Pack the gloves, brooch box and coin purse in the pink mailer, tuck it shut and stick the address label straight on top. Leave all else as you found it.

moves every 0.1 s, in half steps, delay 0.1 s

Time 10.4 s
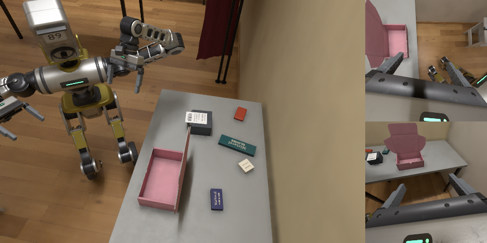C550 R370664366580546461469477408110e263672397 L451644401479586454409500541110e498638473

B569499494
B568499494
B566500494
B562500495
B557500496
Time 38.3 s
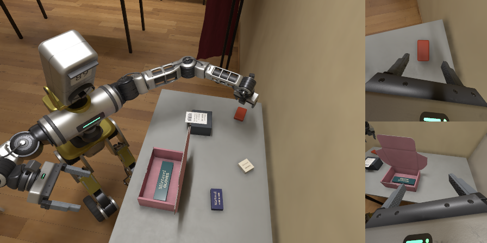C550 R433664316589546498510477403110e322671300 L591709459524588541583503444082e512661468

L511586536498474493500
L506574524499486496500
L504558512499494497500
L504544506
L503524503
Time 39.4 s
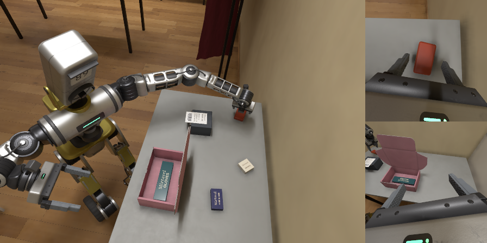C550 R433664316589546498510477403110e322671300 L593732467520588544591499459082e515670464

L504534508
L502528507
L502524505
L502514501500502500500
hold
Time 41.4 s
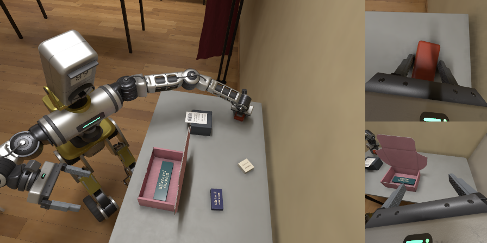C550 R433664316589546498510477403110e322671300 L594742469521588544591500458064e515674461

L500500500500500500497
hold
L500500500500500500497
hold
L500500500500500500497
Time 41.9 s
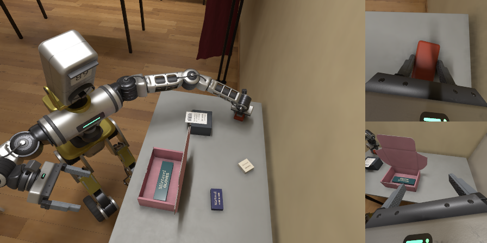C550 R433664316589546498510477403110e322671300 L594742469521588544591500458056e515674461

hold
hold
L500500500500500500497
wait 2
L500476500
L499448497
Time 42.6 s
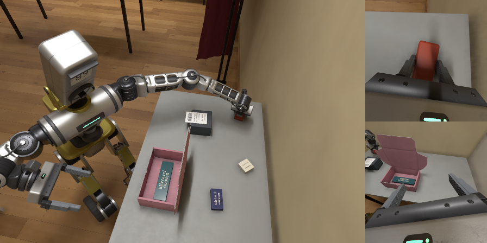C550 R433664316589546498510477403110e322671300 L594741469520588544591500458053e515674461

L494428494501504503500
L484420486503508503500
L467418469503512503500
L450420456502514505500
L439424452504516506500e476476542
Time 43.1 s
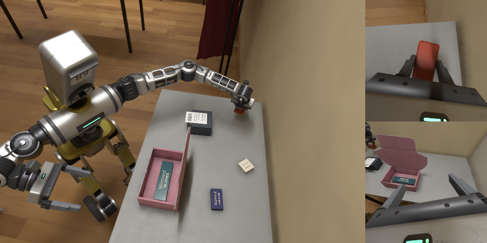C550 R433664316589546498510477403110e322671300 L589721464522587544588502452053e512667469

L433428450504518506500
L428432451502518505500
L427436450502518505500
L424438451502518505500
L426440452502518505500
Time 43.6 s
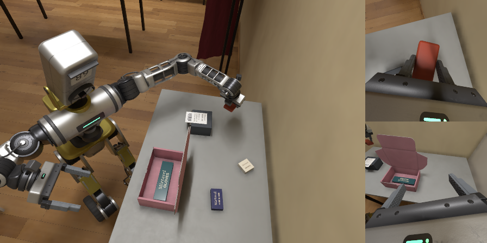C550 R433664316589546498510477403110e322671300 L570702450526587542578507438053e507664479

L438450461501516504500
L450462469501512504500
L457470472501510504500e496476501
L456468469499512504500e491458501
L446462466499514504500e487448502
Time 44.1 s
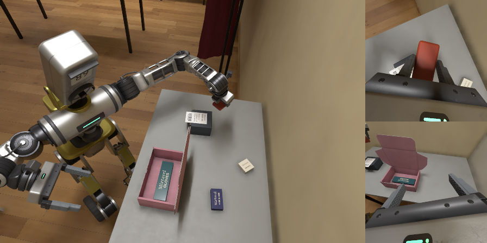C550 R433664316589546498510477403110e322672300 L554689440529588539568510427053e505658481

L439458463499514504500e485446501
L430452458499516502500e484444496
L421450453499520502500e484442492
L415452448499522504500e485444488
L413456445499522504500e488448481
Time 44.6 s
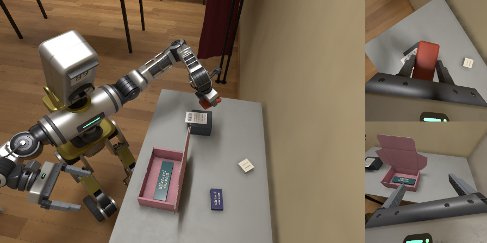C550 R433664316589546498510477403110e322672300 L537678430533588534556510418053e501647480

L415464442497522501500
L414470437497522501500e497458467
L411478434497522503500e500458458
L413490430495524502500e496454452
L416506425496524501500e492450446
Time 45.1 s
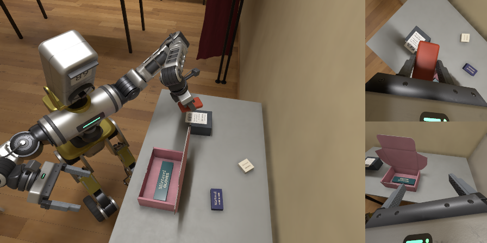C550 R433664316589546498510477403110e322672300 L513670414538589525538510408053e499634472

L422522421496524501500e491452437
L434540419496526501500e497462431
L444558420494526500500e500472428
L455574424494526500500e508484424
L466584428494526500500e513496424
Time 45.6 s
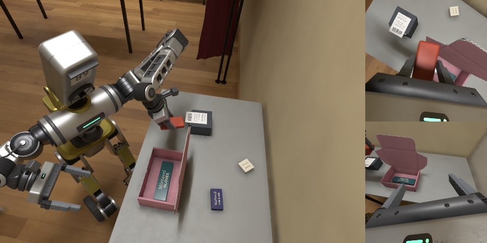C550 R433664316589546498510477403110e322672300 L495680394544589513516506402053e497622455

L479592435494526500500e516506425
L488598440494528500500
L494598447492528497500
L499594457492526497500
L501576468494520498500
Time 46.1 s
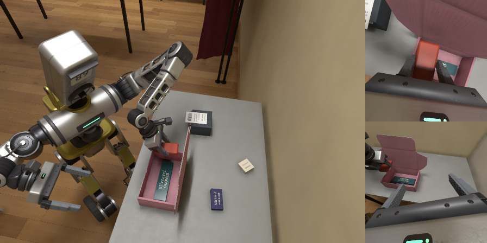C550 R433664316589546498510477403110e322672300 L491705379547588498493502400053e501624435

L499556478496516499500
L498532489e505512481
L499512496497504501500e499502496
hold
hold
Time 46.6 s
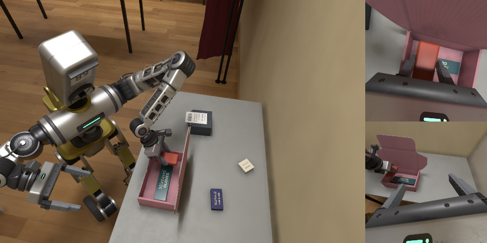C550 R433664316589546498510477403110e322672300 L491715375547588492483500401053e504629427

L498522499
L498546499
L500560500e522552468
L500564500e533572474
L500556500e530572481
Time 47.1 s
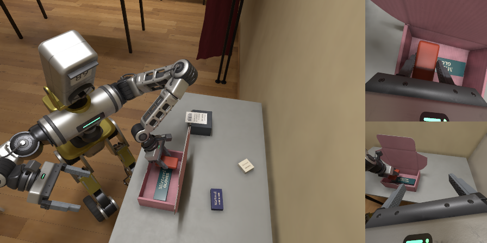C550 R433664316589546498510477403110e322672300 L491725375547588492483500401053e507635423

L500542500e521562488
L500530500e515546495
L500522500500500500520e510534497
L500512500
L499504502
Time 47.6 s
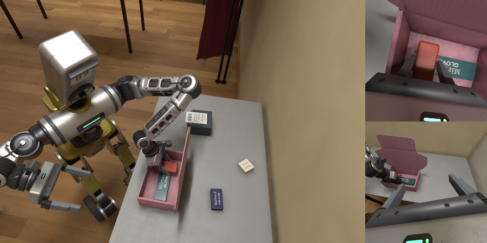C550 R433664316589546498510477403110e322672300 L491735375547588492483500401070e512649420

hold
hold
hold
L500476500500500500504
L500450500
L500424500
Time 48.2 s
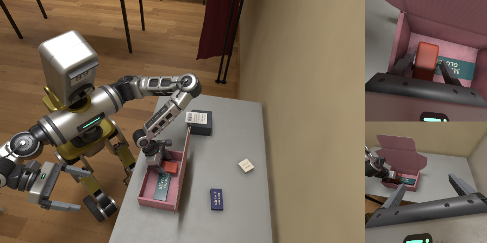C550 R433664316589546498510477403110e322672300 L491732375547588492483500401077e513649421

L501410503500502500500
L506402513501510504500e490450575
L512402526502516507500
L518402534502518507500
L521406537502518507500
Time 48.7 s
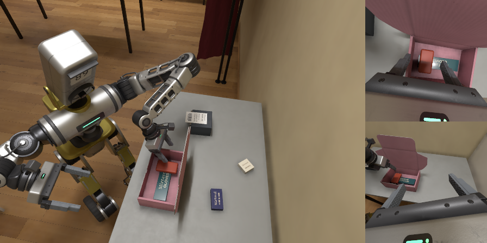C550 R433664316589546498510477403110e322671300 L493707379543589488475499403077e511637438

L522406538500518506500
L526408541500518506500
L529410542500518506500
L533412544501518504500e481522570
L541416545501518503500e482520557
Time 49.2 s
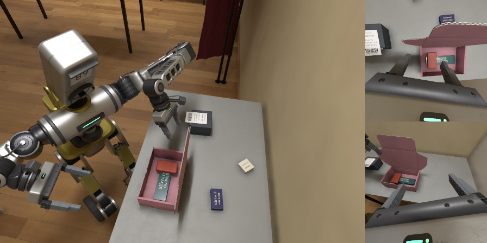C550 R433664316589546498510477403110e322671300 L500681390535592481459497409077e507641465

L548420543499516502500
L562432541499516502500
L576448536499516502505
L589482524499516502500
L597514509498516499500
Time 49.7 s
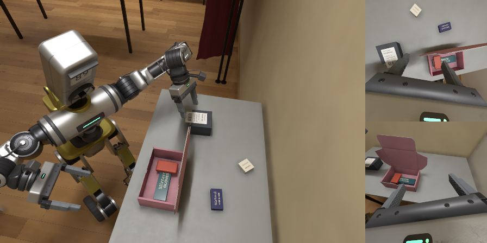C550 R433664316589546498510477403110e322672300 L516663401529592475446494416082e504648477

L595540496498516499500
L590554488498516499500
L584564479499516497500
L581568476498514495500e506512494
L577572475498514495500e508508490
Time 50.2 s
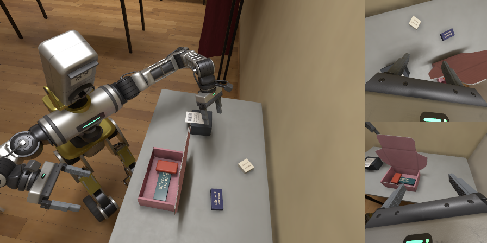C550 R433664316589546498510477403110e322672300 L540676399524592470434493426082e506655478

L575572474498514495500
L574574471498514495500
L574574471498516495500
L574574471498516495500
L574574471496514494500
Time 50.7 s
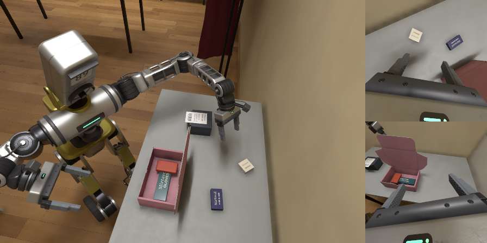C550 R433664316589546498510477403110e322672300 L561695393523591465424494435082e509657473

L572574471496514492500
L572576471497514490500
L568576471499512491500
L561578473499512491500
L540576476498510493500e515524452
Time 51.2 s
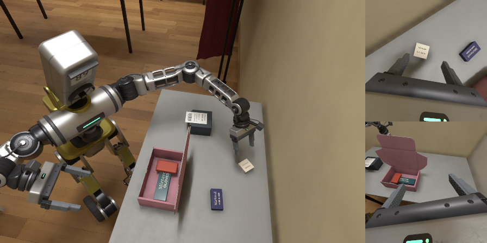C550 R433664316589546498510477403110e322672300 L580715386524589460416498445082e515662460

L522572480
L510558484499502497500
L504544489
L502522494
L501508498
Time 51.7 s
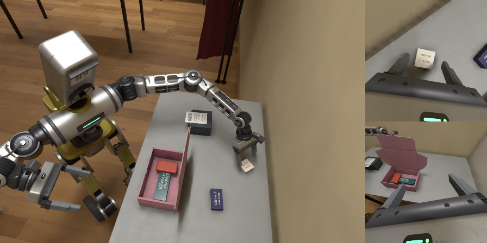C550 R433664316589546498510477403110e322672300 L585731382525588459414500448082e518668451

hold
hold
L501514496
L502530494
L503538492
L504534495
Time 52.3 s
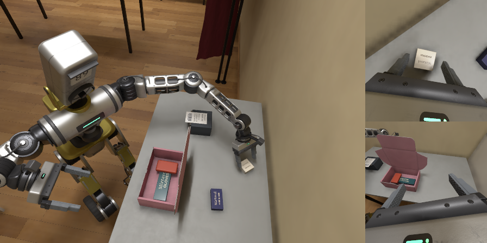C550 R433664316589546498510477403110e322672300 L585735382525588459414500448082e518670449

L504528495
L501524496
L501514496
hold
hold
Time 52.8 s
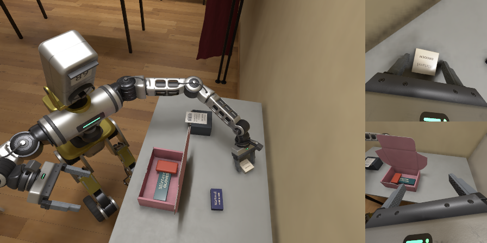C550 R433664316589546498510477403110e322672300 L586742380525588459414500448082e518673446

L500500500500500500497
hold
L500500500500500500497
hold
L500500500500500500497
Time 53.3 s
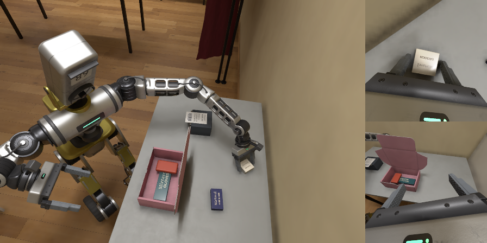C550 R433664316589546498510477403110e322672300 L586742380525588459414500448076e518674446

hold
L500500500500500500497
hold
L500500500500500500497
hold
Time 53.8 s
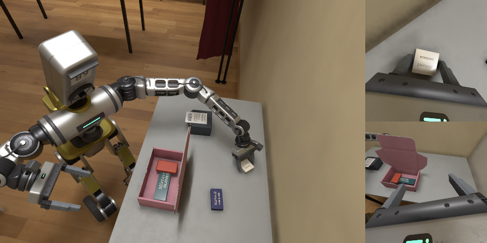C550 R433664316589546498510477403110e322672300 L586742380525588459414500448067e518674446

L500500500500500500497
hold
L500500500500500500497
hold
L500500500500500500497
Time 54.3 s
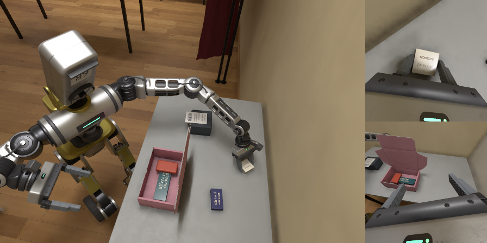C550 R433664316589546498510477403110e322672300 L586742380525588459414500448061e518674446

hold
L500500500500500500497
hold
L500500500500500500497
hold
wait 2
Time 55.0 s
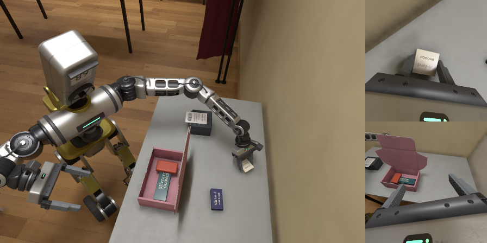C550 R433664316589546498510477403110e322672300 L586742380525588459414500448055e518674446

L500476500
L497450501
L494428504500498500500
L487420506502498501500
L471416515504498501500
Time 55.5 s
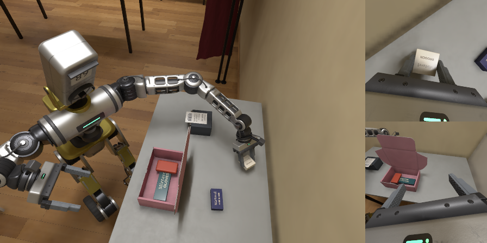C550 R433664316589546498510477403110e322672300 L585730381525588459415500448055e518669449

L453414524506496502500e485452552
L443414528506494502500
L438418531506494502500
L433426533506494502500
L431426532504492501500
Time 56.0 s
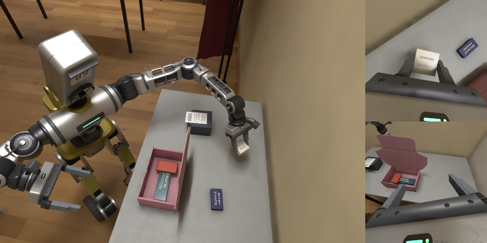C550 R433664316589546498510477403110e322671300 L572707388526590464417502444055e514659463

L426428533504492501500
L424432534504492501500
L422436534504490501500
L418440532503490503500
L414444531504490501500
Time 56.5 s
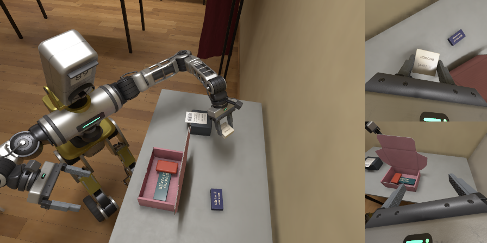C550 R433664316589546498510477403110e322671300 L551689397529591469422503437055e507658476

L411448529502488501500
L406454524502488501500
L402462518502488501500e490490511
L397472508502486501500e492478505
L396480499502486501500e498472493
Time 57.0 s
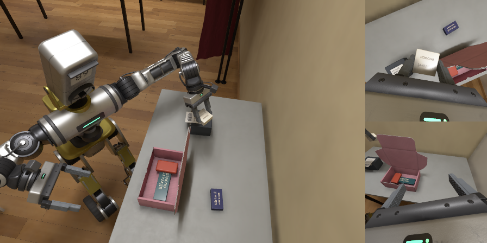C550 R433664316589546498510477403110e322671300 L527676403533591474430505429055e504658482

L398496482502486501500e504460478
L401512467500484500500
L412526449500484500500
L423536436499484502500
L438546424497482501500
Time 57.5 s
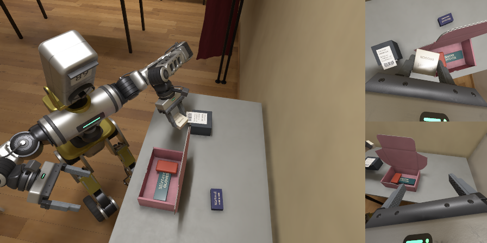C550 R433664316589546498510477403110e322672300 L501678395538590479442506419055e505647475

L448552420498482499500e508432388
L458554415498482499500e502440377
L466556411497480501500
L472558411496480501500
L477560411496480499500
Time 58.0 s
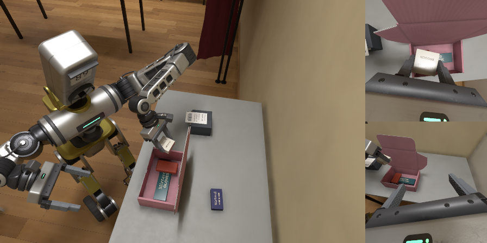C550 R433664316589546498510477403110e322672300 L490692374542589485457505410055e506630445

L483562411494478498500
L487564412494478498500
L491564420494480500500
L493562431494482500500e478526413
L496552452496484499500
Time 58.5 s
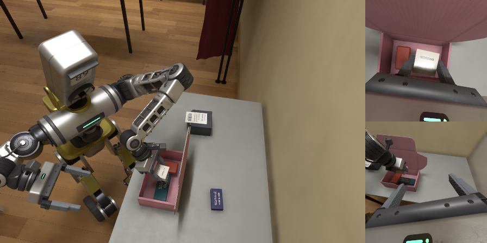C550 R433664316589546498510477403110e322672300 L487708352547588490476502403055e502632413

L498540471498490499500
L500522487497494501500
hold
hold
hold
L500522500
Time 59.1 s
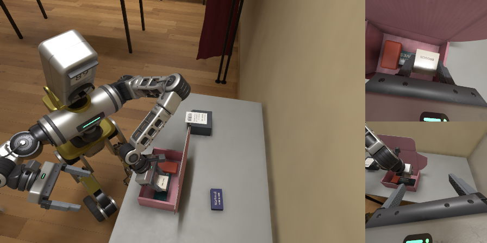C550 R433664316589546498510477403110e322671300 L486715346548588492484500401055e499637403

L500546500
L499562502
L498564499
L500556500
L500542500
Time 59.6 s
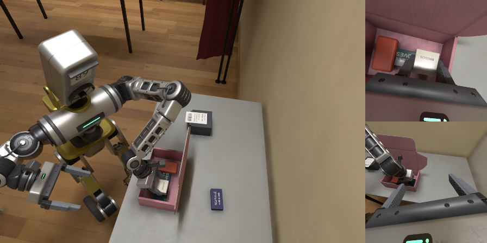C550 R433664316589546498510477403110e322671300 L486727346547588492483500401055e500643399

L500530500
L500522500500500500518
L500512500
hold
hold
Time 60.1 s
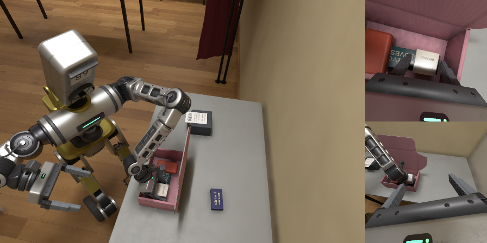C550 R433664316589546498510477403110e322671300 L486735346548588492483500401073e500648396

hold
hold
R490484509 L500478500
R477466522 L500454500e496466516
R467448533 L500430500
R460438539 L497416503
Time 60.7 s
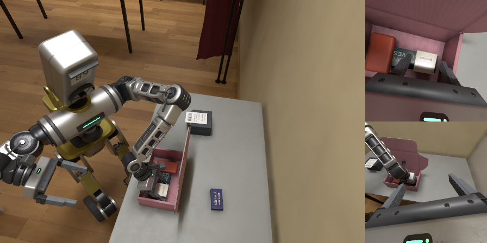C550 R430659319589546498509477403110e322671300 L486729346548588492483500401073e500645398

R457430542 L480420520
R454428545 L460434539
R453426547 L450454550
R453426547 L448472551
R454426545 L457484542e485476505
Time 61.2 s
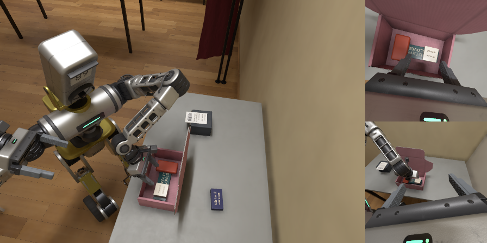C550 R417640331589546498509477403110e335667292 L478711355548588491483500401073e498633405

R454428545 L470490530
R457432542 L484496515
R463440538
R473454528
R480468520 L500500500
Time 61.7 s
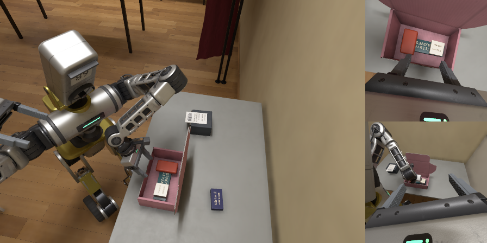C550 R405621343589546498509477403110e348645292 L472709360548588492483500401073e496630406

R490484509
R497494503
hold
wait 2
B500500504
B500500510
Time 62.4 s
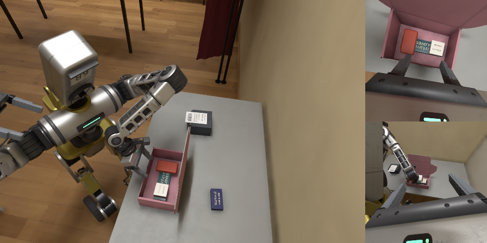C550 R404619344589546498510477403110e349643293 L472709360548588492483500401073e496630406

B500500517
B500500525
B500500532
B500500539
B500500545
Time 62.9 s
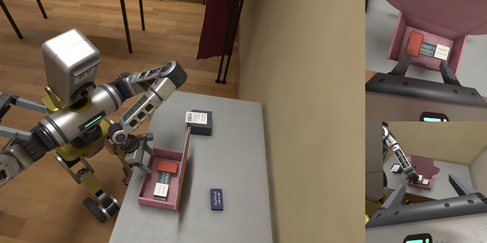C550 R409619345589546504517477404110e357643290 L475709366548588495491500400073e496630414

R502500501 L501500503 B500500551
B500500556
B500500561
B500500566
B500500571
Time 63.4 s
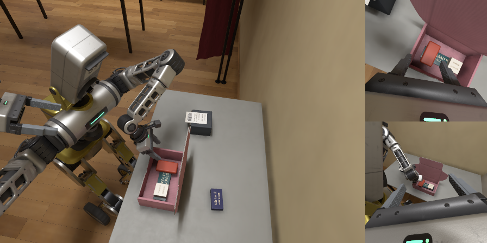C550 R421619349586546522535477409110e381643285 L482709383548588505511500401073e493630433

B500500575
B500500578
B500500580
B500500582
B500500583
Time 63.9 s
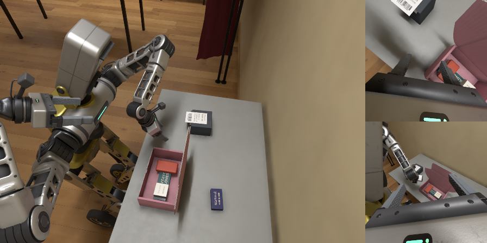C550 R437619358576546545560477423110e417643285 L486709408545588518538500408073e482630460

B500500584
B500500584
B500500583
B500500582
R500500500 B500500580
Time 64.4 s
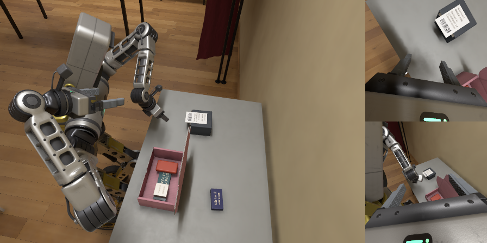C550 R451619373558546567581477445110e454643298 L481709436537588531565500424073e462630484

B500500578
B500500575
B500500571
B500500566
B500500561
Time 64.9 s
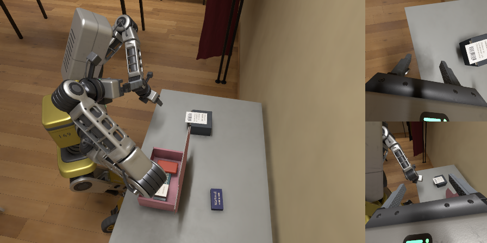C550 R458619391537546581593477471110e484643319 L470709459526588540584500446073e437630499

B500500557
B500500551
B500500545
B500500538
B500500532
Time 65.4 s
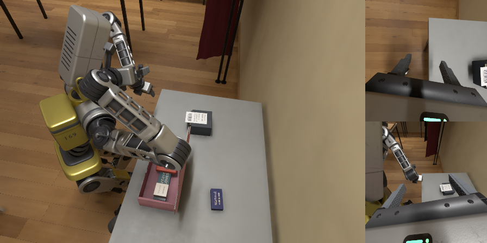C550 R461619404519546587597477491110e500643339 L458709473517588545593500464073e418630506

R501500498 B500500525
L501500498 B500500517
L503500499 B500500510
B498500504
B489500500
